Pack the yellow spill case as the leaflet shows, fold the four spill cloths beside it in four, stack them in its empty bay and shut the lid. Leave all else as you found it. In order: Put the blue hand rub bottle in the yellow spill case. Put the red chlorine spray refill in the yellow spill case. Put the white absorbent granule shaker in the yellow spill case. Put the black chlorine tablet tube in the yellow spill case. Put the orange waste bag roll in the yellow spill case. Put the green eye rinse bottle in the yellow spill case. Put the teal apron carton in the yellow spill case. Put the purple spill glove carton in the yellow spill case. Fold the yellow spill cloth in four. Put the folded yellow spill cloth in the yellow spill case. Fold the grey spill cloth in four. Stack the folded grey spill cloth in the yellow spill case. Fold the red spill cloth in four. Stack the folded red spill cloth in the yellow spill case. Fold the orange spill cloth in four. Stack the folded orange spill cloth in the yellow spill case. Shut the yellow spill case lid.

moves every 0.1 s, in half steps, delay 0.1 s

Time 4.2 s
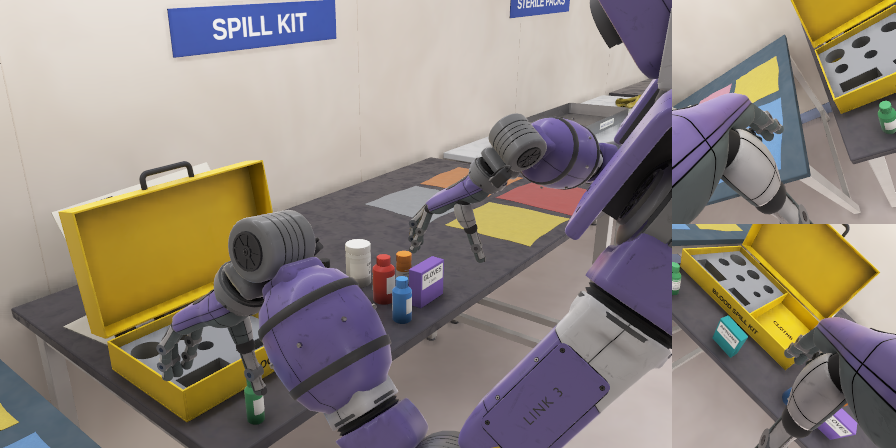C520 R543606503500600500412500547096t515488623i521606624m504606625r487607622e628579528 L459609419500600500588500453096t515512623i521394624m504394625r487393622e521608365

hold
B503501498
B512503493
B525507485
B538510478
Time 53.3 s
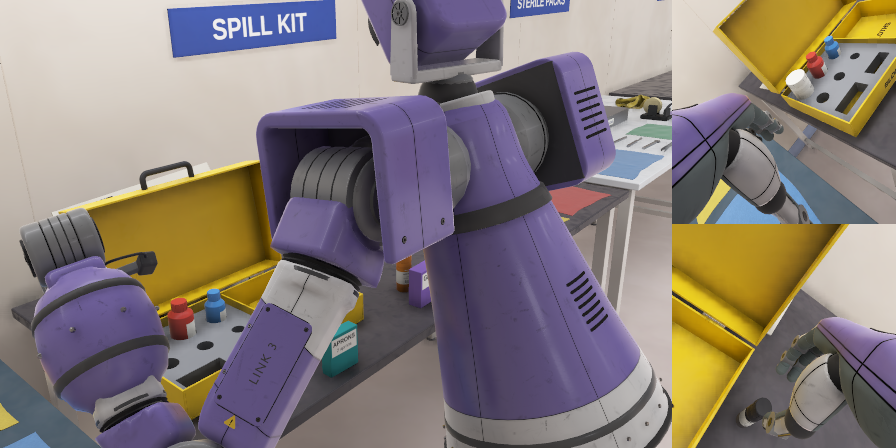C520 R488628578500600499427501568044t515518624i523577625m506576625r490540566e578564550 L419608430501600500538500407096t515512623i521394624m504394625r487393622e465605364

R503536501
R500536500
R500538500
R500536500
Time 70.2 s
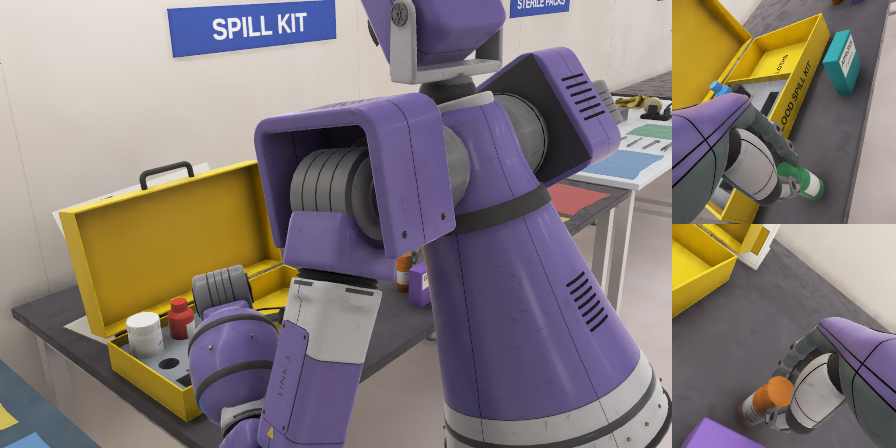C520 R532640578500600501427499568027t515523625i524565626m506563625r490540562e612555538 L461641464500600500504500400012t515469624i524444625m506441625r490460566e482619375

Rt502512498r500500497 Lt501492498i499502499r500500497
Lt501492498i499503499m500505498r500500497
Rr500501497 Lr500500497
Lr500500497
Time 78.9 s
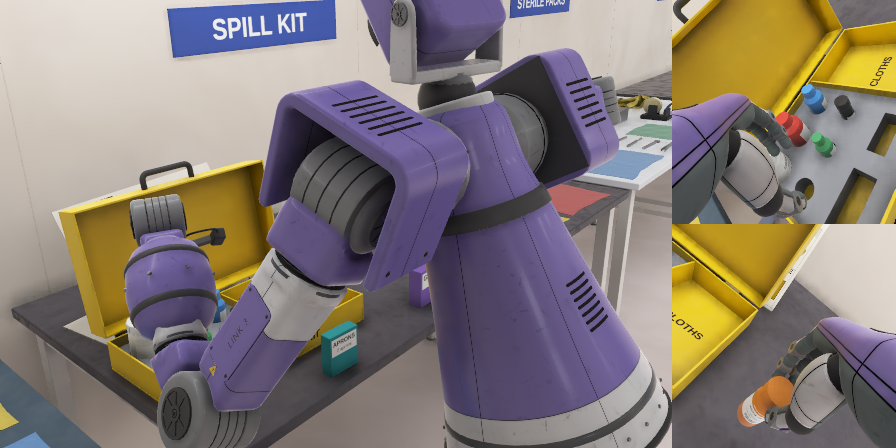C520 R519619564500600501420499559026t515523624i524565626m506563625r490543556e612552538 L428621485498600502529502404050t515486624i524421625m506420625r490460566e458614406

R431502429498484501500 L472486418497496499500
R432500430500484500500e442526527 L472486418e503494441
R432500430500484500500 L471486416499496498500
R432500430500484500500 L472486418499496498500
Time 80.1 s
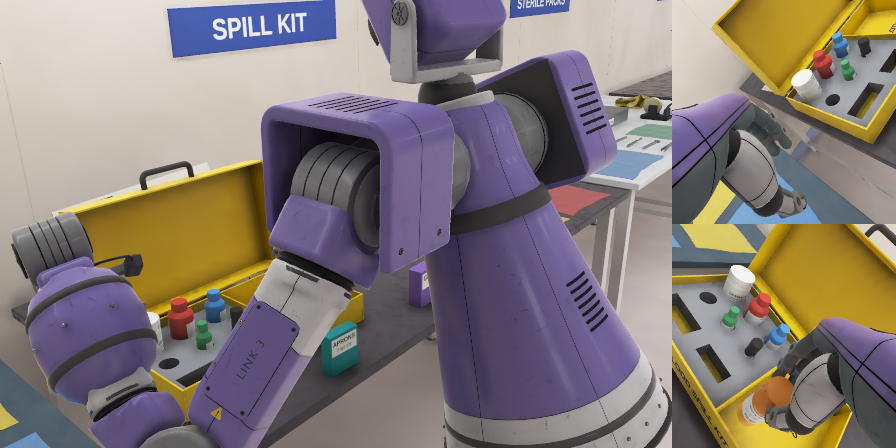C520 R475619520500600501404500528026t515523625i524565626m506563625r490543556e568570549 L412611436500600500537500407050t515486624i524421625m506420625r490460566e461607372

R434498430498484501500 L490496474500498500500
R433498428500484500500e410510478 L494498483
R432500430501484502500e411504476 L498498492
R431500433501484502500
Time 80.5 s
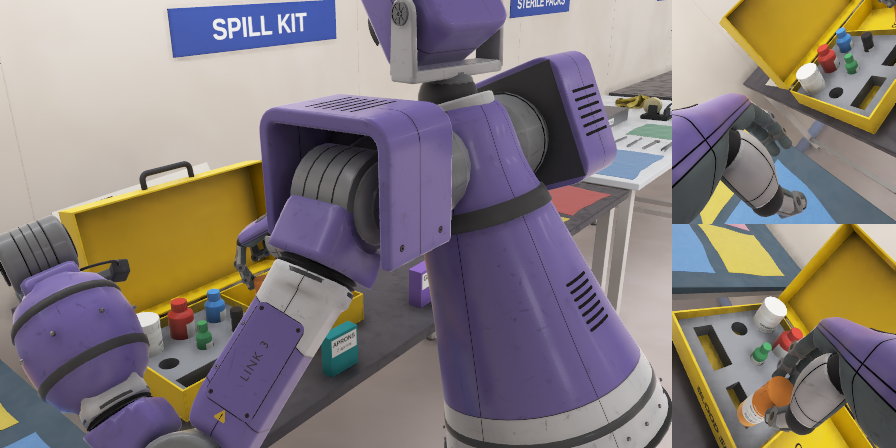C520 R461619504500600501401500516026t515523625i524565626m506563625r490543556e548574546 L411611431500600500538500407050t515486624i524421625m506420625r490460566e462606369

R428500437500484500500 L500500500
R422498442500484500500
R414500459498484501500
R409502476499484503500
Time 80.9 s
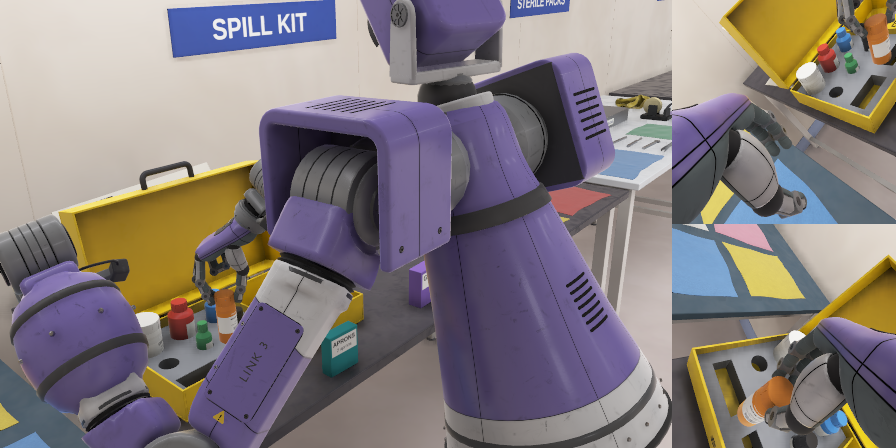C520 R445619492500600501400500505026t515523625i524565626m506563625r490543556e531575539 L411610431500600500538500407050t515486624i524421625m506420625r490460566e461606369

R413502494501486502500
R421502506501488502500e451482466
R432506510499490503500
R448512511499492503500
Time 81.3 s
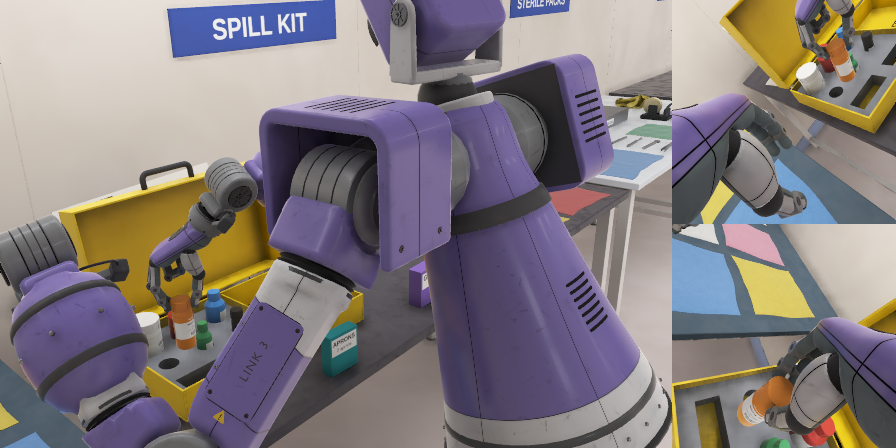C520 R427619491500600501400500495026t515523625i524565626m506563625r490543556e518573530 L410610431500600500538500407050t515486624i524421625m506420625r490460566e461606369

R466520507
R478522506501498502500
R490526502
R495526503
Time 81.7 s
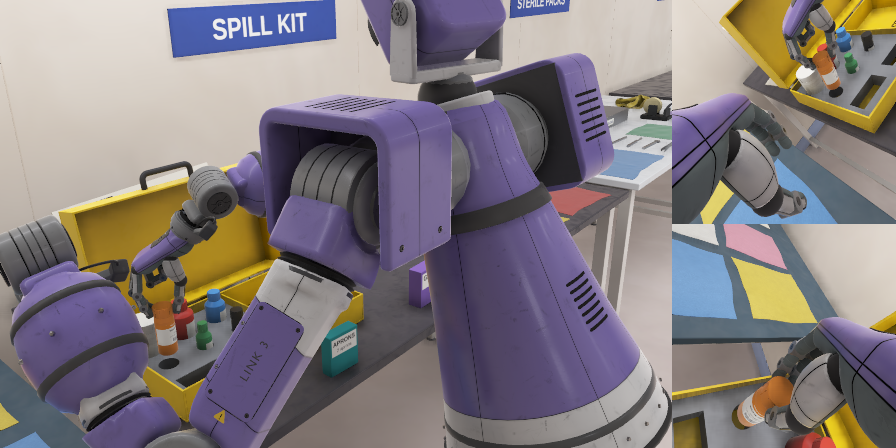C520 R420624492499600500400499491026t515523625i524565626m506563625r490543556e513573525 L411611431500600500538500407050t515486624i524421625m506420625r490460566e462606369

R496522500
R498518501
R500512500
hold
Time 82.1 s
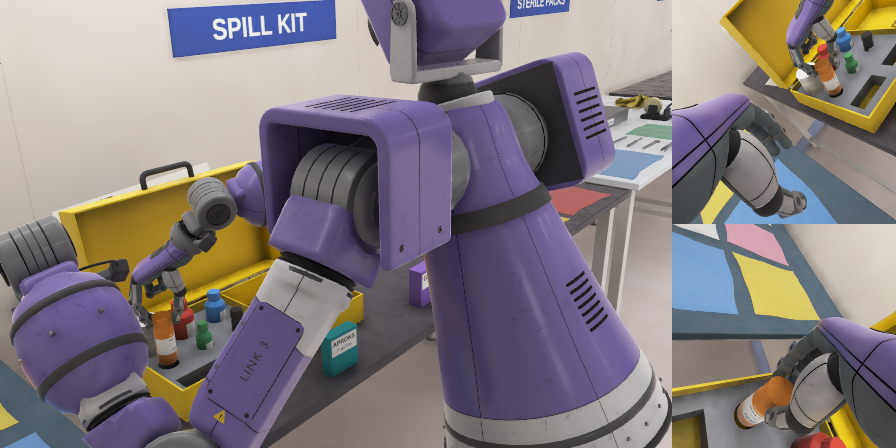C520 R419628492499600501400499491026t515523625i524565626m506563625r490543556e513575524 L411611431500600500538500407050t515486624i524421625m506420625r490460566e462606369

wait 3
R502500499
R502504499
R502508499
R500510500
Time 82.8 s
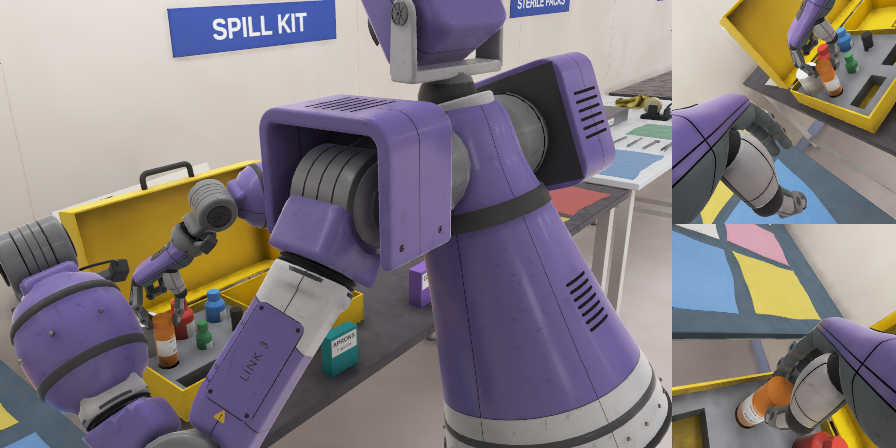C520 R420629492499600500400499491026t515523625i524565626m506563625r490543556e513576524 L411610431500600500538500407050t515486624i524421625m506420625r490460566e462606369

R500510500
R500512500
R500512500
R500512500
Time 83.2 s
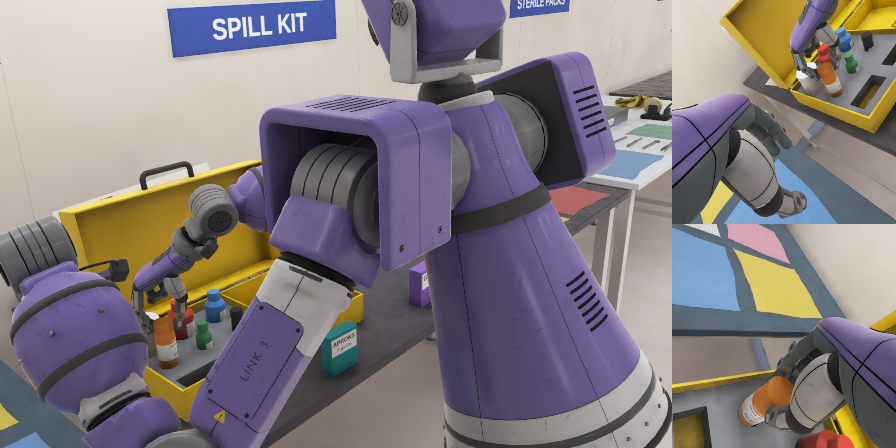C520 R420631492499600500400499491026t515523625i524565626m506563625r490543556e513577523 L411611431500600500538500407050t515486624i524421625m506420625r490460566e462606369

R500512500
R500512500
R500510500
R500510500
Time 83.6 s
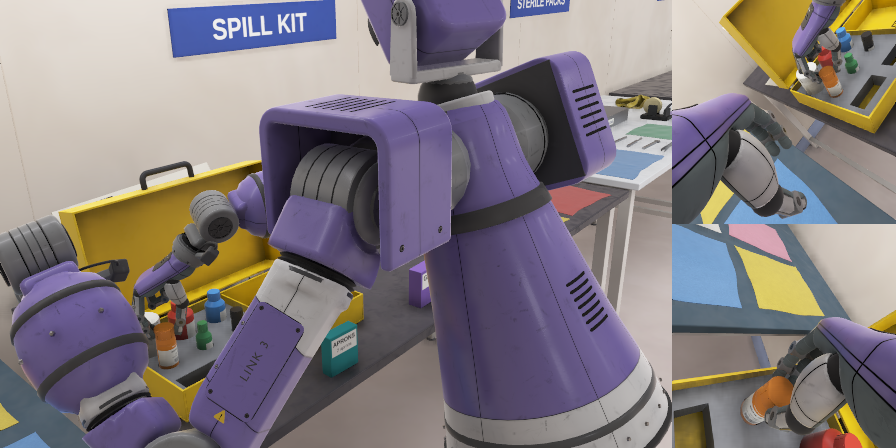C520 R420634492499600501400499491026t515523625i524565626m506563625r490543556e513578523 L411611431500600500538500407050t515486624i524421625m506420625r490460566e462606369

R500512500
R500512500
R500512500
R500512500
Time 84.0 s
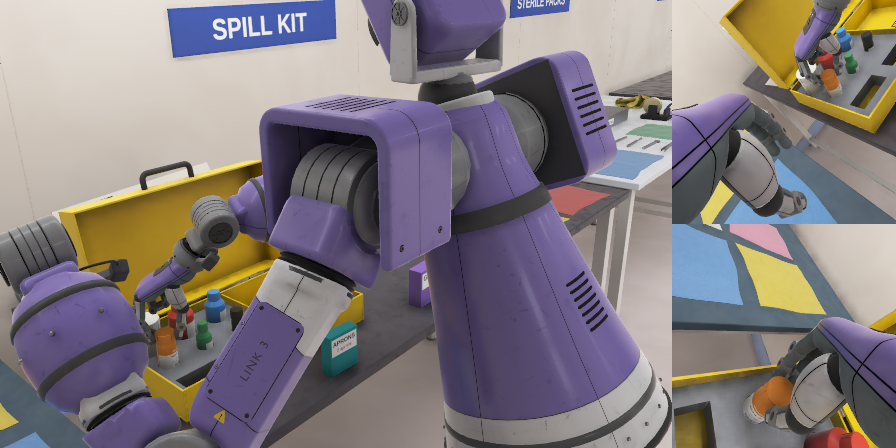C520 R420636492499600500400499491026t515523625i524565626m506563625r490543556e513580522 L411611431500600500538500407050t515486624i524421625m506420625r490460566e462606369

R500512500
R500510500
R500510500
R500510500
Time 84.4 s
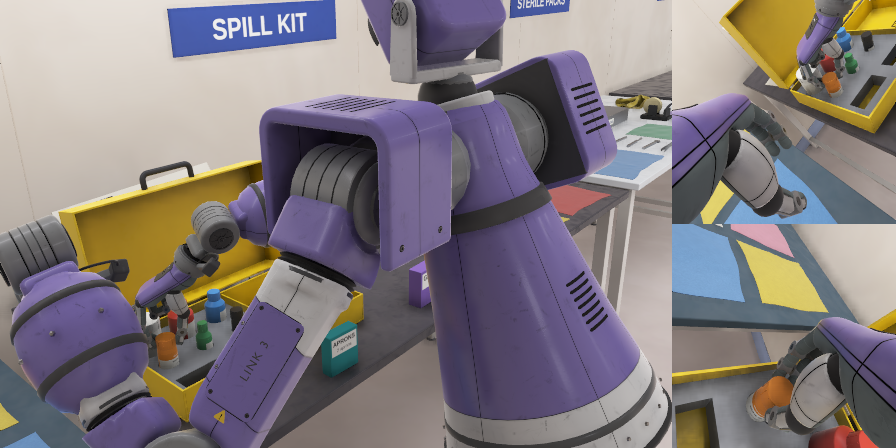C520 R419638492499600500400499491026t515523625i524565626m506563625r490543556e513581521 L411611431500600500538500407050t515486624i524421625m506420625r490460566e462606369

R500500500m501497500
hold
hold
hold
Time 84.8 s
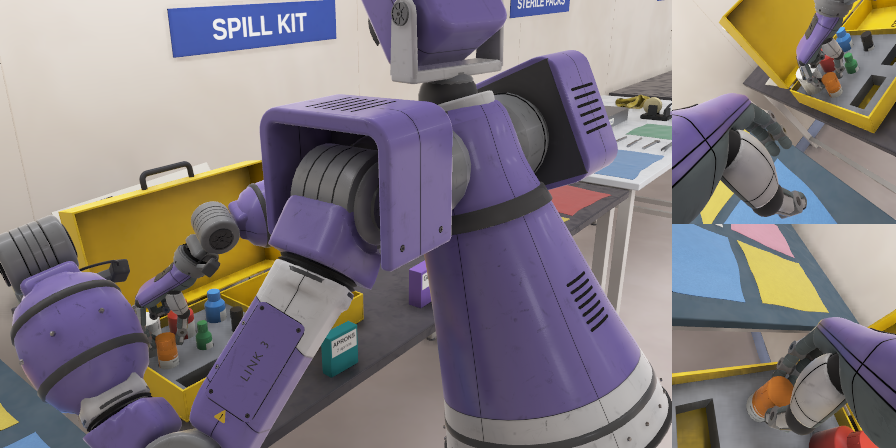C520 R419638492499600500400499491026t515523625i524565626m507563626r490543556e513581521 L411611431500600500538500407050t515486624i524421625m506420625r490460566e462606369

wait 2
Rt502512498i498491498
Rt501504499i499497499m500499499
Rt500499500i500501500m500501500
Rt500499500
Rt500499500i500502500m500502500
Rt500498500i500502500m500503500
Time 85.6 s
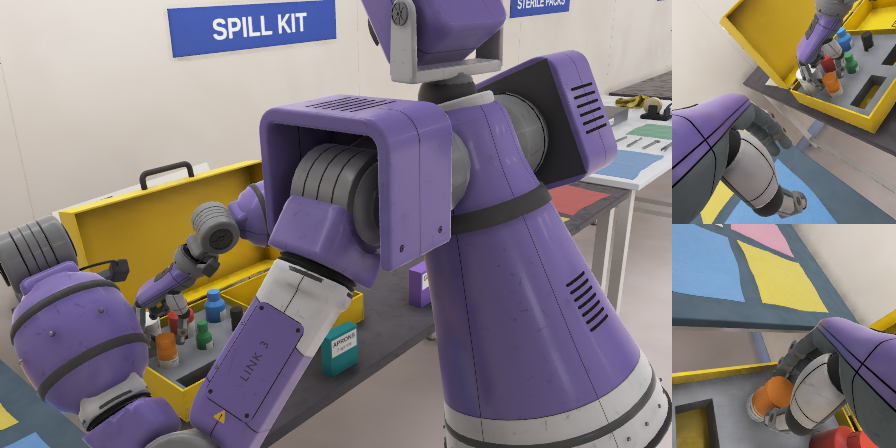C520 R419639492499600500400499491030t515521625i524567626m507565626r490543556e513581521 L411611431500600500538500407050t515486624i524421625m506420625r490460566e462606369

Rt500495500i500506500m500506500r500499501
Rt500495500i500508500m500510500r500498505
Rt500498499i500506499m500507499r500497506
Rt500502499i500502499r500498506
Rt500503500r500499505
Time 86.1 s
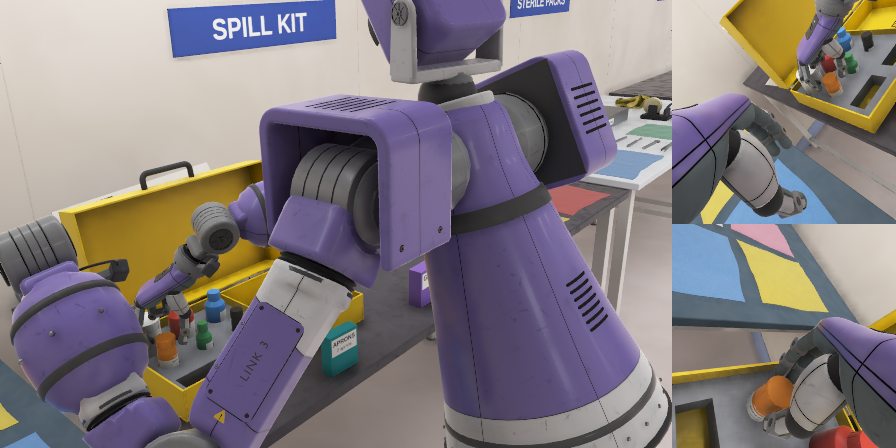C520 R419639492499600500400499491043t515516624i524574626m507574626r490541560e513581521 L411610431500600500538500407050t515486624i524421625m506420625r490460566e462606369

Rr500500504
hold
hold
R502488499
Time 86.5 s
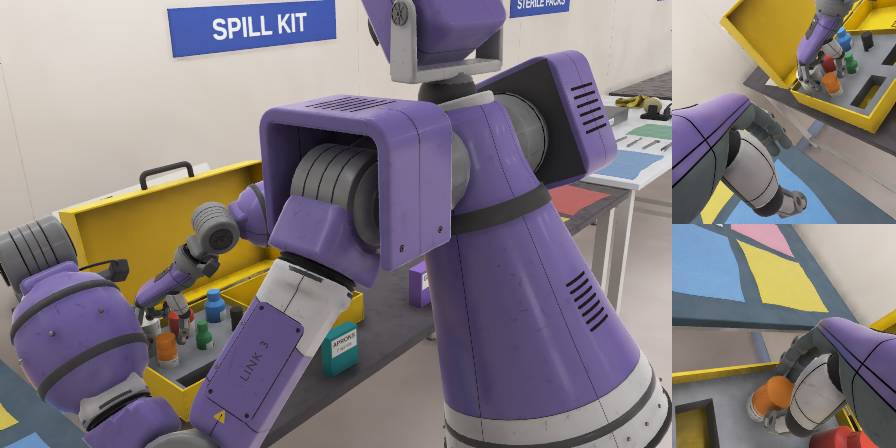C520 R419639492499600500400499491040t515519624i524574625m507575625r490540566e513581521 L411610431500600500538500407050t515486624i524421625m506420625r490460566e462606369

R504474498
R504454498
R507444497499500498500t500497500i500503500m499503500
R520442495499506498500t500495500i500505500m499505500
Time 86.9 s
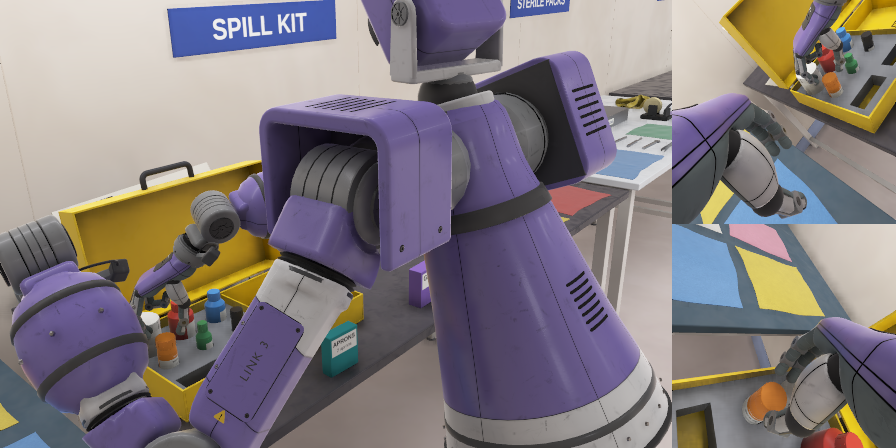C520 R420632491499600500400499491041t515519624i524574625m507575625r490540566e514579523 L411611431500600500538500407050t515486624i524421625m506420625r490460566e462606369

R537454494499514498500
R555470494500522500500m500502500
R569488496500530500500e536506529
R575500495499534498500
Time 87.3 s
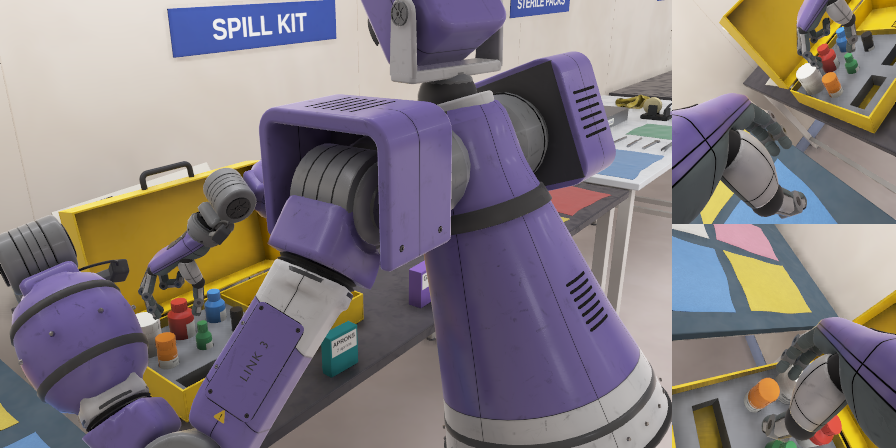C520 R429623490499600500400499503050t515515624i524579625m506579625r490540566e518577528 L411611431500600500538500407050t515486624i524421625m506420625r490460566e462606369

R580500496499534498500
R577502495499532498500
R580502496499534498500
R578502496499534498500
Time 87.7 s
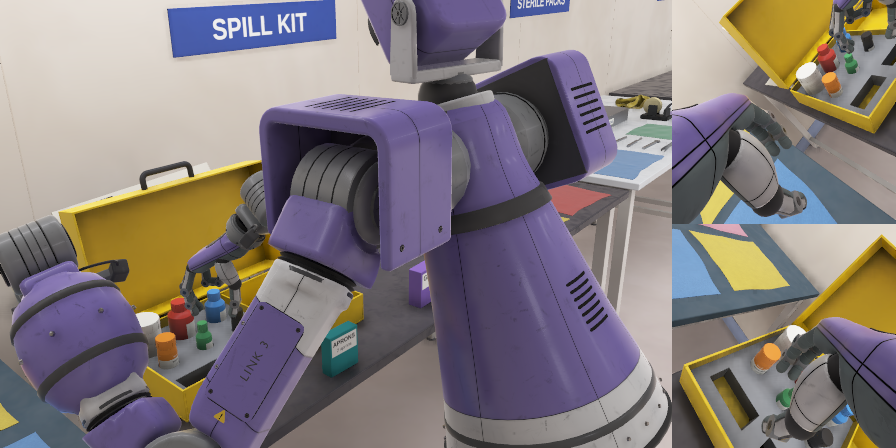C520 R445623489499600500404499528050t515515624i524579625m506579625r490540566e526580533 L411611431500600500538500407050t515486624i524421625m506420625r490460566e462606369

R580502496501534497500e523516507
R576504497501532497500
R576510502500530496500
R573514505498526496500
